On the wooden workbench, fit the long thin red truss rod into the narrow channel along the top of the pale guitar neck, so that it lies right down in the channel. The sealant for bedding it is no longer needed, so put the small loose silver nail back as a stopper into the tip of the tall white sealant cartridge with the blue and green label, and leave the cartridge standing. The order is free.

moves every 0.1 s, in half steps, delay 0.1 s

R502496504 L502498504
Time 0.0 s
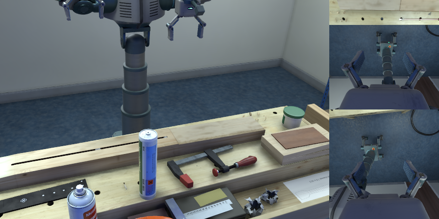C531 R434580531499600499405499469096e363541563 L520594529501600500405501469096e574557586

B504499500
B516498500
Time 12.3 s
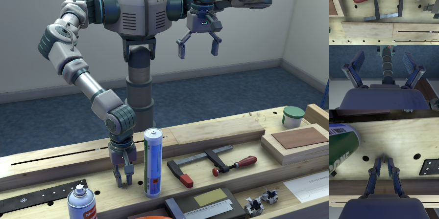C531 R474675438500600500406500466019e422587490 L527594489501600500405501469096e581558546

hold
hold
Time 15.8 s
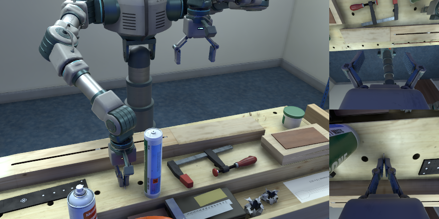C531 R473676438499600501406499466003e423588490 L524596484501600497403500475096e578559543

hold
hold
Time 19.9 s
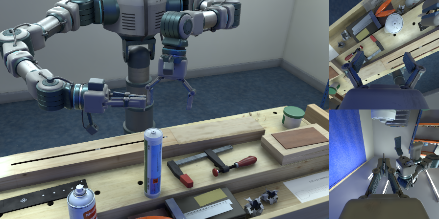C531 R489602431600504498502505600003e388593498 L505615448495597475402500521096e553571529

R516494502509512491500 L502498504
R510496502505508496500
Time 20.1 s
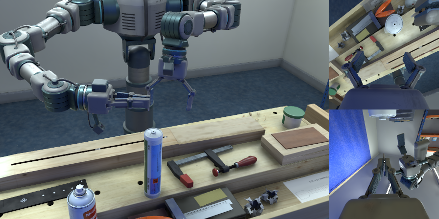C531 R491602431600501494506501600003e387595498 L505615448494597475402500521096e553571529

R506496504
hold
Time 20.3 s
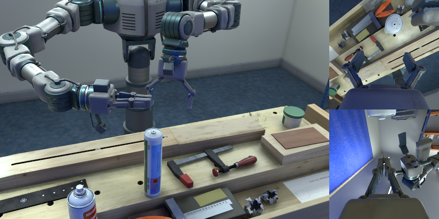C531 R491602431600500492508500600003e387595498 L505615448494597475402500521096e553571529

R502496504500500500500
R502496504
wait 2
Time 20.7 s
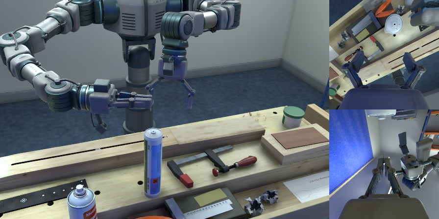C531 R491602431600500492508500600003e387595498 L505615448494597475402500521096e553571529

hold
hold
R504496505 L503494507
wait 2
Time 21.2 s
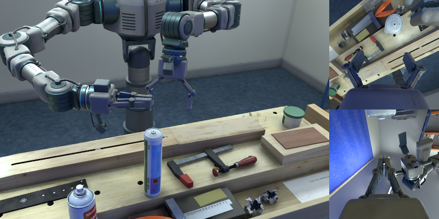C531 R492602431600500492508500600003e387595498 L505615448494597475402500521096e553571530

L502496505
hold
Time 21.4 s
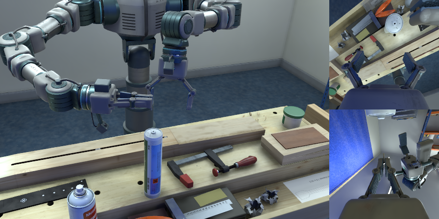C531 R492602431600500492508500600003e387595498 L506615448494597475402500521096e553571530

hold
R503510503
R507528501e517514495
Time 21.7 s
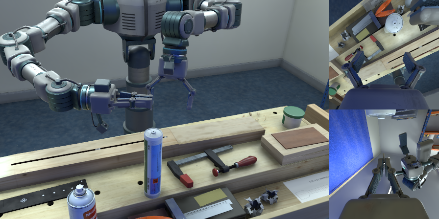C531 R492602431600500492508500600003e388596498 L506615448494597475402500521096e554571530

R509546500e520522496
R509554500
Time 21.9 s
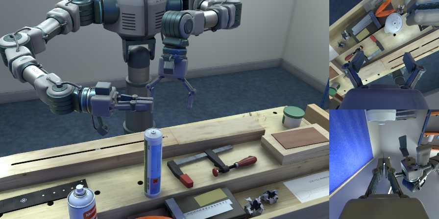C531 R492607431600500492508500600003e389598498 L506614448494597475402500521096e554571530

R508546503
R503530503
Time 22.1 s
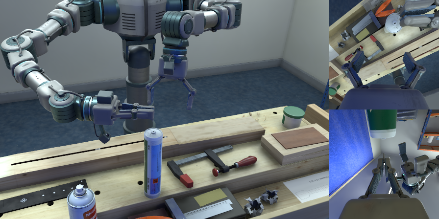C531 R493613430600500492508500600003e391601498 L506615448494597475402500521096e553571530

R500514504
R500504504
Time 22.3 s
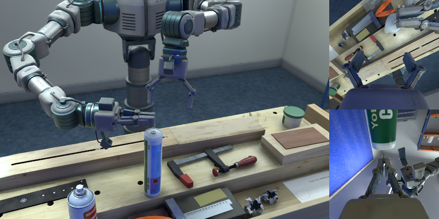C531 R493616430600500492508500600003e391602498 L506615448494597475402500521096e553571530

R502498504
hold
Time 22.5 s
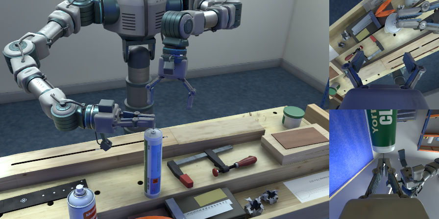C531 R493616430600500492508500600003e391602498 L506615448494597475402500521096e553571530

hold
hold
R502500504
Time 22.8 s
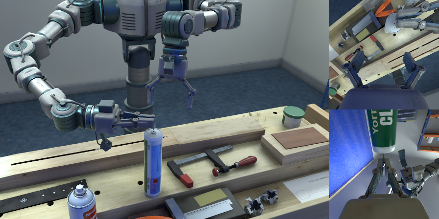C531 R493617430600500492508500600003e391602498 L506615448494597475402500521096e553571530

R502504505
R502508505
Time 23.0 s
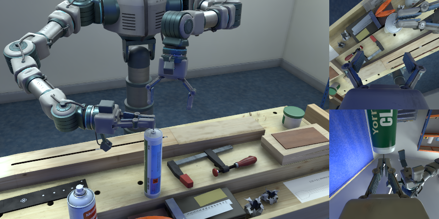C531 R493617431600500492508500600003e391603498 L506615448494597475402500521096e553571530

R502508504
hold
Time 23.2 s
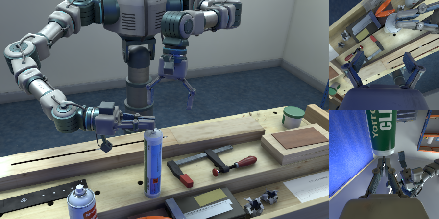C531 R493619431600500492508500600003e391604498 L506615448494597475402500521096e553571530

R502498504
hold
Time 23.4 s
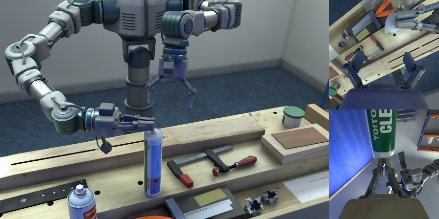C531 R493619431600500492508500600003e391604498 L506615448494597475402500521096e553571530

hold
R502500504
R502502504
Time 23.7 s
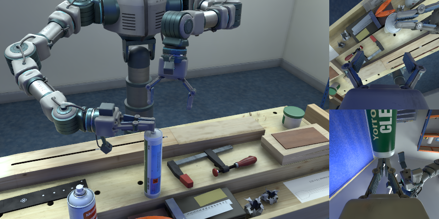C531 R493619431600500492508500600003e391604498 L506615448494597475402500521096e553571530

R502502504
R502502504
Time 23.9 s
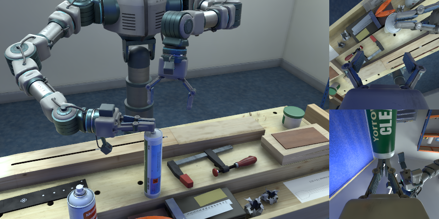C531 R493620431600500492508500600003e392604498 L506615448494597475402500521096e553571530

hold
hold
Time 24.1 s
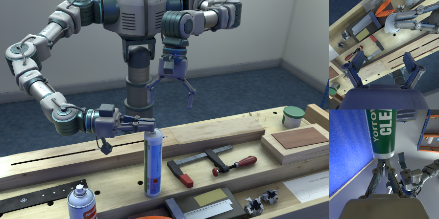C531 R493620431600500492508500600003e392605498 L506614448494597475402500521096e553571530

R502496504
R502492504
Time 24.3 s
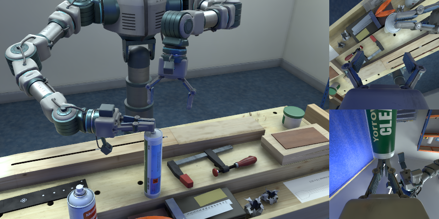C531 R493620431600500492508500600003e392604498 L506615448494597475402500521096e553571530

R502490504
R502490504
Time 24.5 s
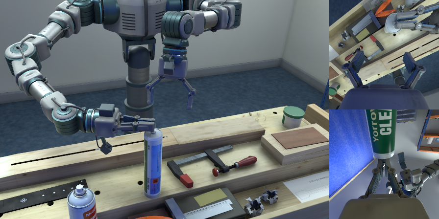C531 R493620431600500492508500600003e391604498 L506615448494597475402500521096e553571530

R502490504
hold
